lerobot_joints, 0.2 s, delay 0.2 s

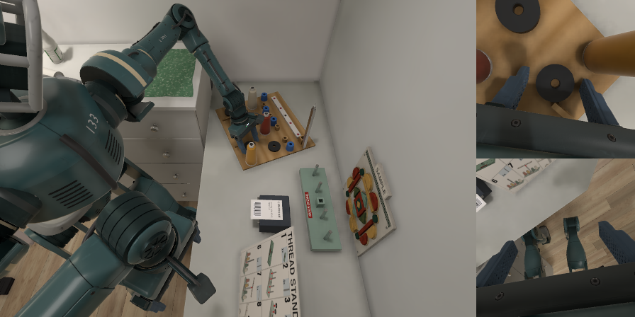R joints 112 32 -86 105 -68 100 -105, 399 -99 374, 0 0 -100, 0 -100 0, 110. L joints 73 98 -117 114 66 -29 12, 305 453 25, 34 -9 -94, -25 -97 0, 68. Torso joints 276. Base. Camera 553 -143 858, -26 51 -82, 91 41 -4
{"right_j1.pos": 111.7, "right_j2.pos": 32.3, "right_j3.pos": -86.5, "right_j4.pos": 104.5, "right_j5.pos": -68.2, "right_j6.pos": 99.6, "right_j7.pos": -105.4, "right_grip.pos": 100, "left_j1.pos": 72.7, "left_j2.pos": 98.1, "left_j3.pos": -117.2, "left_j4.pos": 113.9, "left_j5.pos": 65.7, "left_j6.pos": -29.0, "left_j7.pos": 11.8, "left_grip.pos": 62, "t1.pos": 276.4, "forward.pos": 0.0, "left.pos": 0.0, "turn_left.pos": 0.0}

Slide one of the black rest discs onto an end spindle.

{"right_j1.pos": 111.7, "right_j2.pos": 32.3, "right_j3.pos": -86.5, "right_j4.pos": 104.5, "right_j5.pos": -68.2, "right_j6.pos": 99.6, "right_j7.pos": -105.4, "right_grip.pos": 100, "left_j1.pos": 72.7, "left_j2.pos": 98.1, "left_j3.pos": -117.2, "left_j4.pos": 113.9, "left_j5.pos": 65.7, "left_j6.pos": -29.0, "left_j7.pos": 11.8, "left_grip.pos": 40, "t1.pos": 276.4, "forward.pos": -0.1, "left.pos": -0.2, "turn_left.pos": 0.0}
